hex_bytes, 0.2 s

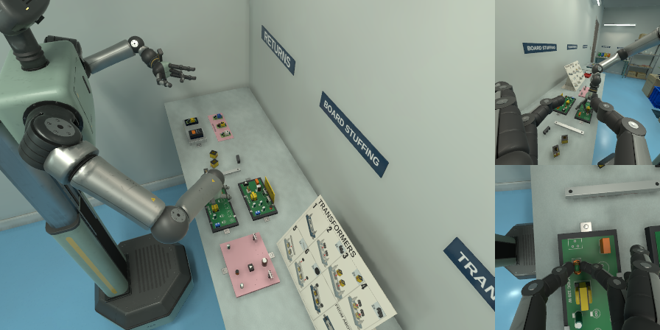R -167 1078 806, -10 92 39, 95 -3 32, 6, tips 0 -14 145, 23 85 143, 0 10 147, -23 82 144. L -316 715 1155, 62 9 -78, -78 1 -62, 39, tips 0 29 145, 23 -99 132, 0 -28 146, -23 -99 132. Base. Camera 1125, 0 73 68, 100 0 0

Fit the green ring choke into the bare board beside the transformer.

7F380081D800800800FFF800800800800800800800800800800800800800800800800800800AFD800800800800800800800800800800800800800800800
